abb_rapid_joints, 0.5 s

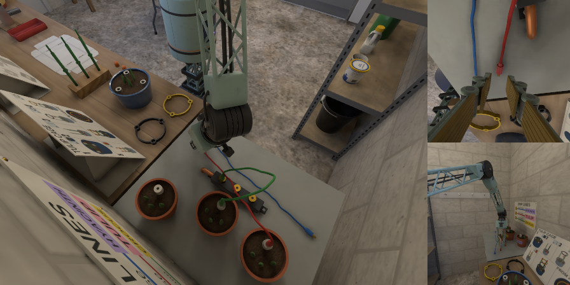R joints 46 61 85 -12 59 -15, 511 -579 67, -42 17 -89, -37 -93 0, 32. Torso joints 227. Camera 793 -880 734, -31 42 -86, 82 58 -1
MoveAbsJ [45.5,60.9,85.1,-12.3,59.4,-15.3], vmax, fine, tool0;
g_MoveTo 32.4;
Set_torso [227.4];

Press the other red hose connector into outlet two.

MoveAbsJ [44.8,64.8,81.5,-13.8,62.5,-14.7], vmax, fine, tool0;
g_MoveTo 25.4;
